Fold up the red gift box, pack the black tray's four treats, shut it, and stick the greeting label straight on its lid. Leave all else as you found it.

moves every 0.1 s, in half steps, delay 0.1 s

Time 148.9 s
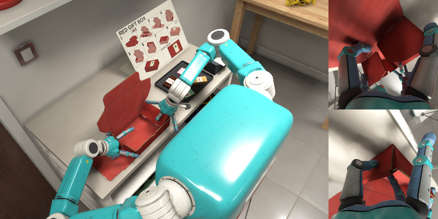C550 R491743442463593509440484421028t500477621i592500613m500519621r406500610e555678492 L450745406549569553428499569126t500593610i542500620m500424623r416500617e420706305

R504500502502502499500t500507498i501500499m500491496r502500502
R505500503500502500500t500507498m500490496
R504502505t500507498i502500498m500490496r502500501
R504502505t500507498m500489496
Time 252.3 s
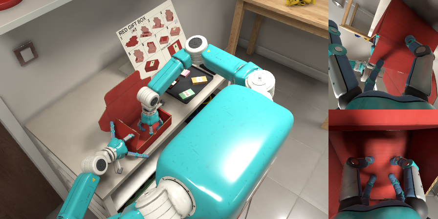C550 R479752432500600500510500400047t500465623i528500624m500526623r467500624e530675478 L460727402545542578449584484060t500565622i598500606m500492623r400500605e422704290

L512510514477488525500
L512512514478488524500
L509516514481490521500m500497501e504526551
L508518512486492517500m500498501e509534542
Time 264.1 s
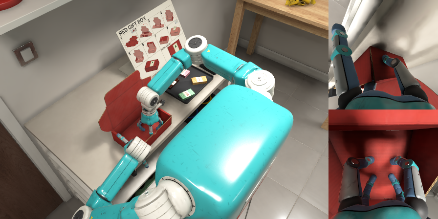C550 R479752432500600500510500400047t500465623i529500624m500526623r468500624e530675478 L459747400475584548430519431003t500505626i591500613m500489625r412500615e433726318

Li494500504r506500503
Li496500503r506500503
Lr506500503
Li498500501r506500503
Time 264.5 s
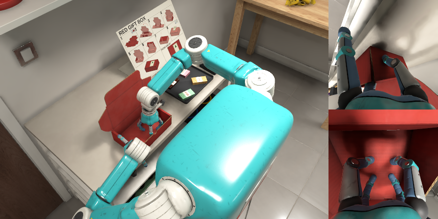C550 R479752432500600500510500400047t500465623i529500624m500526623r468500623e530675478 L459746399476583550429520432003t500505626i585500618m500489625r418500618e433726317

Li499500500
hold
Li498500501
Li495500502
hold
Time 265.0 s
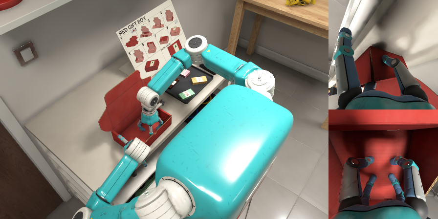C550 R479752432500600500510500400047t500465623i529500624m500526623r468500623e530675478 L459746399476583550429520432003t500505626i583500618m500489625r419500619e433726317

Lt500464469i496500502
L505492506500502500500i496500502
L506496508494500502500
L506498508491500505500
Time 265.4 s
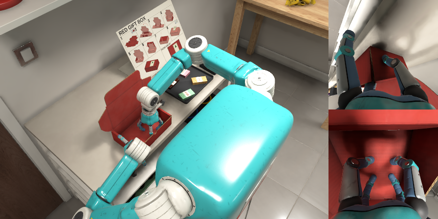C550 R479752432500600500510500400047t500465623i529500624m500526623r468500624e530675478 L459747400475584549429519432003t500505626i578500621m500489625r419500619e433726317

L506500508491500505500e498492528
L506502508493502504500
L505504509493502501500
hold
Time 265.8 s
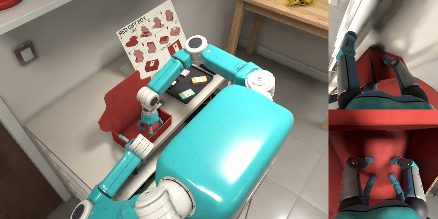C550 R479752432500600500510500400047t500465623i529500624m500526623r467500624e530675478 L459747400470585543430511429002t500505625i575500622m500489625r418500618e433724322

L506504508497504500500
Lm500542460r505500503
hold
Lt500466471m500540464r506500503
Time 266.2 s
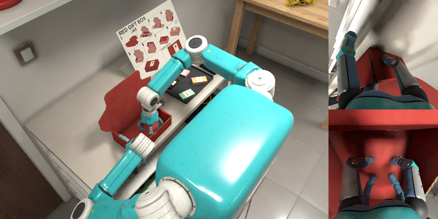C550 R479752432500600500510500400047t500465623i529500624m500526623r467500624e530675478 L459747400469585542430510429002t500505625i575500622m500489625r417500618e433724324

L504504507497506497500t500471478i499500500m500534474
L502506506496508495500t500476484m500527482
Lt500479487m500523486
Lt500481489m500520489r505500503
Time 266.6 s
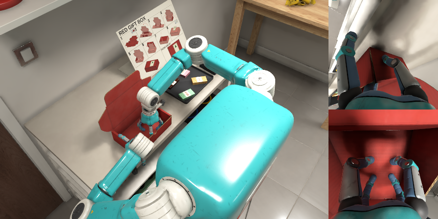C550 R479752432500600500510500400047t500465623i528500624m500526623r467500624e530675478 L459747400471586542429510430003t500505625i574500622m500489625r417500618e433724323

Lt500483490i501500500m500518490
Lt500484491m500517491
Lm500515492
Lt500485492m500514493
Lt500489494m500511495r504500502
L504502507496500495500t500496498m500504498r501500501
L504498507494496492500t500501500m500499500r500500501
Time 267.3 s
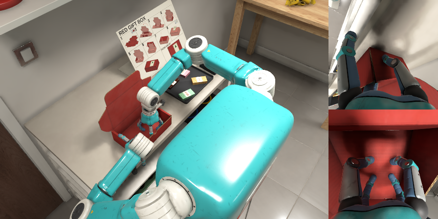C550 R479752432500600500510500400047t500465623i528500624m500526623r467500624e530675478 L459747400471586542429510430005t500506626i575500622m500488626r416500617e433724323

Lt500502500m500498500r501500500
Lt500502499m500496500r502500501
Lt500502499m500495500
Lt500514498i510500495m500489498r496500497
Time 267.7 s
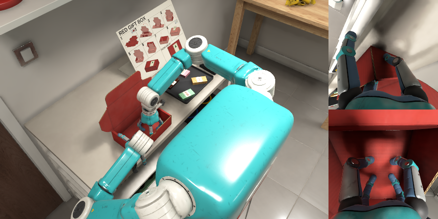C550 R479752432500600500510500400047t500465623i528500624m500526623r467500624e530675478 L459746400472588539431510428011t500510626i575500622m500486625r414500616e433724325

Lt500521497i512500494m500481497r493500495
Lt500516497i514500491m500480496r492500494
L500498500t500507498i512500491m500483496r493500495
Lt500500499
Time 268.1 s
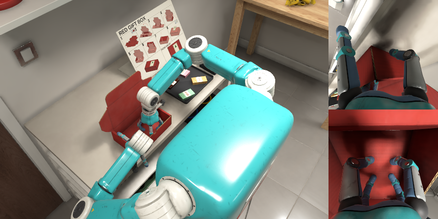C550 R479752432500600500510500400047t500465623i528500624m500526623r467500624e530675478 L459747400473588539431510429046t500528623i588500615m500469622r407500611e434724325

Li507500494m500494499
Lt500499500i506500495m500498500
Lm500501501
Lm500503502
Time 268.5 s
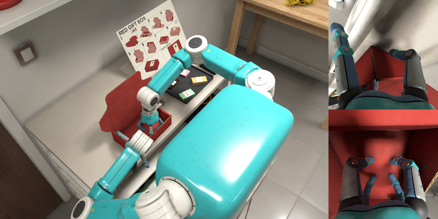C550 R479752432500600500510500400047t500465623i528500624m500526623r467500624e530675478 L459747400473588539431510429052t500527623i593500611m500462620r404500609e433724325

Lm500504502
Lm500505502
Lm500506501
Lm500506501
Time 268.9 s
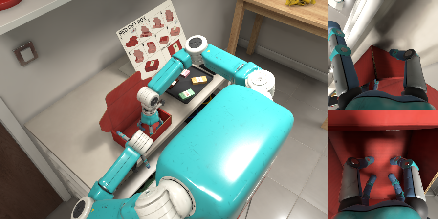C550 R479752432500600500510500400047t500465623i528500624m500526623r467500624e530675478 L460746400473588539431510429048t500527623i596500609m500465623r404500609e434724325

Lm500506501
Lm500505501
hold
L498492501494504500500
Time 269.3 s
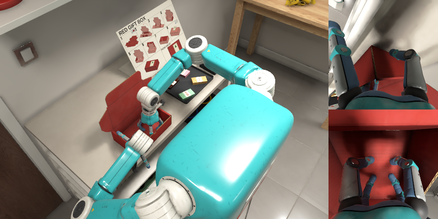C550 R479752432500600500510500400047t500465623i528500624m500526623r467500624e530675478 L460747400473588539431510429043t500527623i596500609m500471624r404500609e434724325

L497478503485510497500
L497464505481516496500m500501499
L497458505481522496500m500500499
L497456503482524497500m500501499
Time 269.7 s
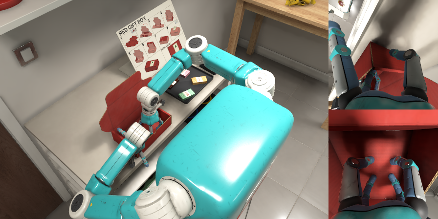C550 R479752432500600500510500400047t500465623i528500624m500526623r467500624e530675478 L459742401478592532426505433041t500527623i596500609m500472624r404500609e432721330

L496456501485526497500e478456524
L497458503487528498500e470446517
L496466501489530499500e468440512
L497474500489530499500e471442506
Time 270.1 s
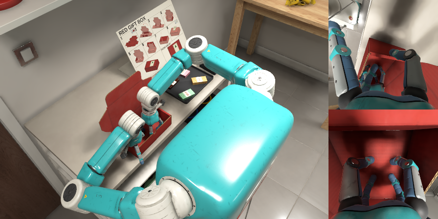C550 R479752432500600500510500400047t500465623i528500624m500526623r467500624e530675478 L459732401486596524413500451041t500527623i596500609m500473623r404500609e427711335

L498480501492530499500e474444504
L498482501493530501500e477446501
L497484500493530501500e482450500
L497486500493524501500e487460500
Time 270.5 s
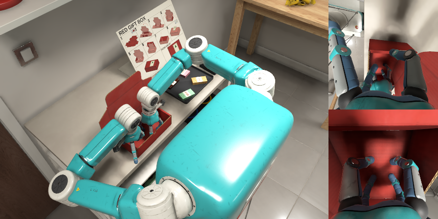C550 R479752432500600500510500400047t500465623i528500624m500526623r467500624e530675478 L459728401491597520404497473041t500527623i596500609m500473623r404500609e421698336

Le493480501
hold
hold
hold
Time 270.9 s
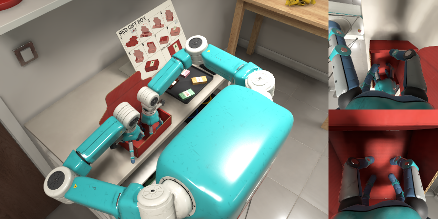C550 R479752432500600500510500400047t500465623i528500624m500526623r467500624e530676478 L459727401492598519402496481041t500527623i596500609m500473623r404500609e419693336

Lt500502501i499500501m500498501r501500501
Lt500513504i494500505m500487504r506500505
Lt500528504i485500510m500471504r514500510
Lt500535501i480500512m500461500r520500512
Lt500531497i483500510m500466497r518500510
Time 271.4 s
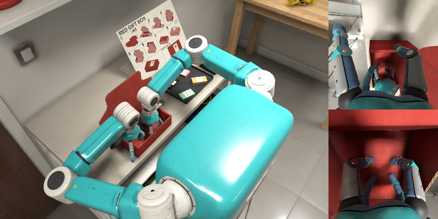C550 R479752432500600500510500400047t500465623i528500624m500526623r467500624e530675478 L459727401492598519402496480078t500547627i587500616m500455628r413500616e419693336

Lt500520495m500479495
Lt500510497m500491497
Li497500501
hold
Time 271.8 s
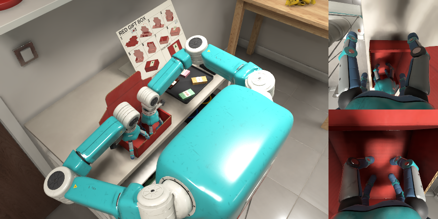C550 R479752432500600500510500400047t500465623i528500624m500526623r467500624e530675478 L459727401492598519402496480126t500572623i574500623m500428624r427500623e419693336

hold
L461496478488504502500t500490500i492500500m500508500r509500500e482462473
L421492457477506507500t500488500i488500500m500512500r512500500e470440449
L405488447474506506500t500489499r511500499e472430442
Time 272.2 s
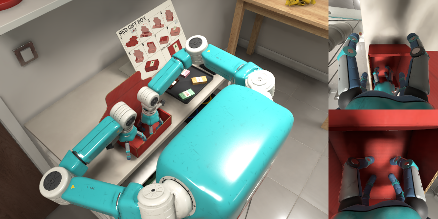C550 R479752432500600500510500400047t500465623i528500624m500526623r467500624e530675478 L453726398491599513402493483122t500567624i568500624m500432624r432500624e418690334

L409490451475506505500t500492499i490500499m500510499r510500499e481444450
L410494474485504494500t500494500i490500500m500510500r510500500
L416502497494504481500t500494500i496500499m500504499r505500500
L429510518504502473500t500495500i496500500m500504500r504500500
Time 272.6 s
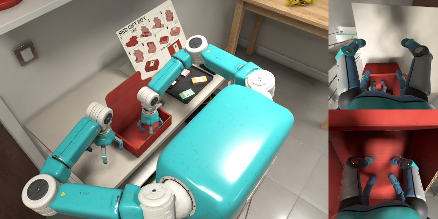C550 R479752432500600500510500400047t500465623i528500624m500526623r467500624e530675478 L436725389491600500401491487100t500557623i556500623m500444623r444500623e414679323

L439512533510500468500t500497501i488500500m500512500r513500500
L447514540513500466500t500502500i498500500m500502500r502500500
L447514540516500466500t500500501i497500500m500504500r503500500
L447514540514500467500t500498500i504500500m500496500r495500500
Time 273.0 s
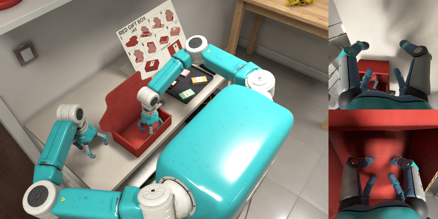C550 R479752432500600500510500400047t500465623i528500624m500526623r467500624e530675478 L421728396518598506402518489089t500554623i549500623m500452623r452500623e414682320

L450512540514500467500
L465510545512500471500r497500500
L486508551509500479500
L510500555504500489500
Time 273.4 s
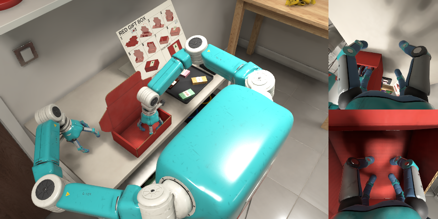C550 R479752432500600500510500400047t500465623i528500624m500526623r467500624e530675478 L413731405540590516410542492090t500552624i551500623m500449623r449500623e416687328

L529496549
L533496524
L529500497
L527500482
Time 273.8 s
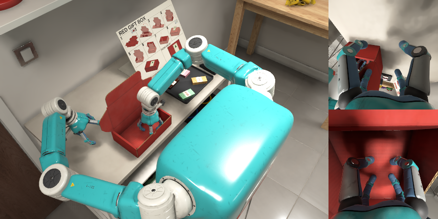C550 R479752432500600500510500400047t500465623i528500624m500526623r467500624e530675478 L419730413543589516411544493090t500552624i552500623m500449623r449500623e418688336

L530500483
L535498489
L537498497
L536498506m500494500
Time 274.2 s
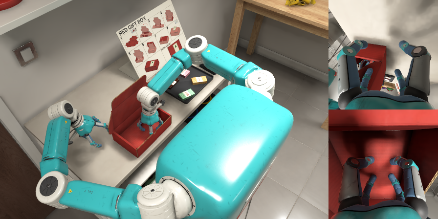C550 R479752432500600500510500400047t500465623i528500624m500526623r467500624e530675478 L425730410542589517411544492086t500552624i552500623m500453623r449500623e417689331

L534498513
L532498520m500490499
L528498526m500488499
L520498527m500487499
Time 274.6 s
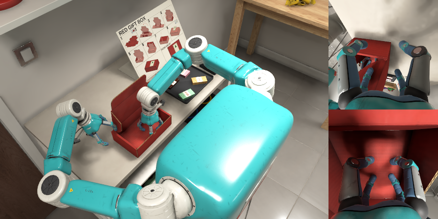C550 R479752432500600500510500400047t500465623i528500624m500526623r467500624e530675478 L433730413543589516411544492084t500552624i552500623m500454623r449500623e417690332

L512498524m500488499
L498498501
L486498478
L485496458498500510500
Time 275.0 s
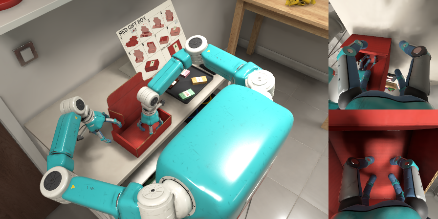C550 R479752432500600500510500400047t500465623i528500624m500526623r467500624e530675478 L434730415543589516411544493094t500552624i552500623m500444623r449500623e418690335

L490492445493500519500m500498500
L494490440491500523500m500501500
L493492446490500522500m500502500
L494496465493500514500m500505501
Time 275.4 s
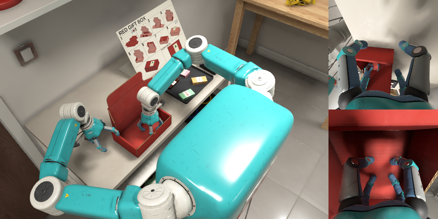C550 R479752432500600500510500400047t500465623i528500624m500526623r467500624e530675478 L432729403530595512405531491096t500551624i552500623m500442623r449500623e415687325

Lm500505501
hold
hold
hold
R500488500t500504500i501500500r498500501 L530494477495500512500t500497500i496500500m500503500r504500500
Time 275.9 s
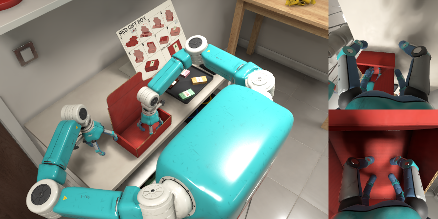C550 R479752432500600500510500400047t500465623i528500624m500526623r467500624e530675478 L431729400526596510404527490091t500551624i552500623m500447623r449500623e414685323

R500456500t500501500r499500500 L559492452491500526500t500490500i489500500m500511500r512500500
R502428499t500496500i508500499m500508500r498500499 L575490447487500532500t500490500i489500500m500511500
R503420497t500486500i516500499m500517500r490500499 L579490457486502530500t500492500i488500500m500511500r512500500
R504422502t500479500i522500499m500524500r482500499 L574494500491502521500t500493500i488500500m500512500r512500500
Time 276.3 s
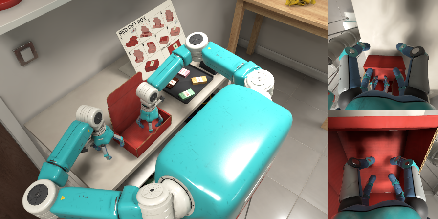C550 R479746432500600500510500400046t500467623i529500624m500526623r466500624e531671479 L439728394513599506402514489079t500546624i546500623m500453623r455500623e414682321

R512428508t500486500 L567498545496500511500t500488500i488500500m500512500r512500500
R539446527m500512500e539462525 L562500570t500489500i494500500m500507500r506500500
R564466548502500499500r496500500e565468539 L559500579498500501500t500494500i495500500m500506500r505500500
R567480567504500499500i502500500 L557502580t500496499i494500499m500506499r506500499
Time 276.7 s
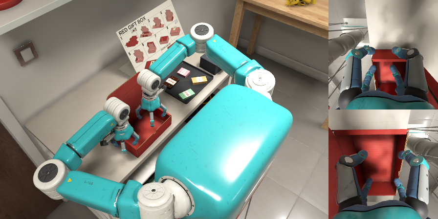C550 R482729435499600500510500400088t500448623i550500623m500550623r450500623e536662482 L456727399500600500401500489051t500532624i531500624m500467624r469500623e418681338

R559488581509498498500 L553506578t500491497i485500496m500514496r514500496
R549492589512500498500 L540522569t500499500i499500500m500502500r500500499
R547494589512500498500 L528540558r496500501
R547494589512500498500 L518552545
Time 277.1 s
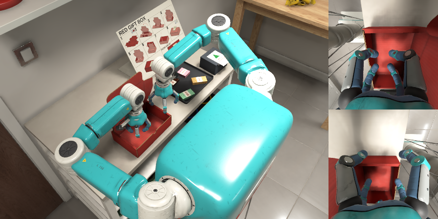C550 R494726450500600504510504401090t500448623i552500623m500552623r448500623e553658490 L466729414500600499401500489036t500525622i523500622m500476622r477500622e427682356

R542494590 L511560538r497500501
R514500582493500501500 L507560533
R484506571479500502500e529510507 L506558529i501500500m500499500
R464508557470500505500 L503544519
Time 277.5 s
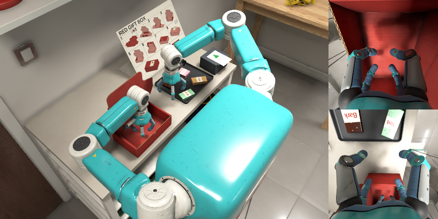C550 R503726472501600508510507401090t500448623i552500623m500552623r448500623e568658494 L470743425500600499401500489043t500529623i528500623m500472623r472500623e434688363

R455510543467500507500 L502530509
R454512539464500507500 L503524500
R456512540464498507500 L503520497
R456512540464498507500 L500516497
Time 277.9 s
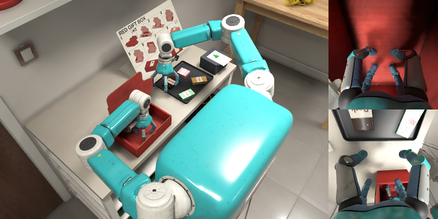C550 R494729482497598482510483402090t500448623i552500623m500552623r448500623e567664495 L470751428500600500401500489044t500529623i529500623m500472623r472500623e437692364

R453512537467500507500 L500516497500500500500
R450510521473500505500
R448506500480500504500
R451500476488500502500 Lr499500501
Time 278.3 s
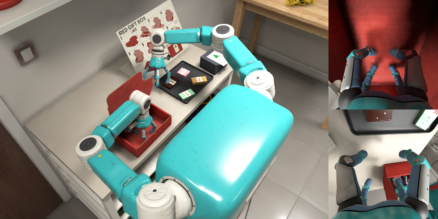C550 R485731489493591460512461409090t500448623i552500623m500552623r448500623e556673493 L470751428499600500401499489044t500529623i529500623m500472623r472500623e436692364

R461496463e467498486
R484494466
R509498474 Lm500499501
R522500476
